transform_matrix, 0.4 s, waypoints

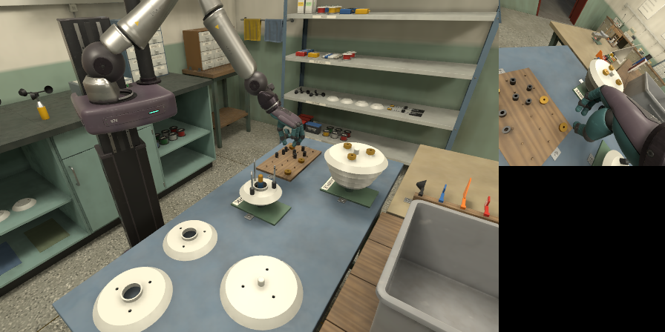R 371 477 137, 2 0 -100, 77 63 2, 18, tips 15 30 124, 24 63 125, 7 63 125, -10 41 66, -21 39 59. Base. Camera 1017 -152 577, -70 49 -51, 59 81 -3
matrix: -0.634 0.773 0.022 0.371 0.773 0.634 0.002 0.477 -0.013 0.018 -1.000 0.137; gripper: 0.018; thumb: 0.015 0.030 0.124; index: 0.024 0.063 0.125; middle: 0.007 0.063 0.125; ring: -0.010 0.041 0.066; little: -0.021 0.039 0.059
base: 0.000 0.000 0.000

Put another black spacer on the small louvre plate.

matrix: -0.867 0.498 -0.002 0.310 0.498 0.867 0.005 0.566 0.004 0.004 -1.000 0.071; ring: -0.010 0.041 0.065
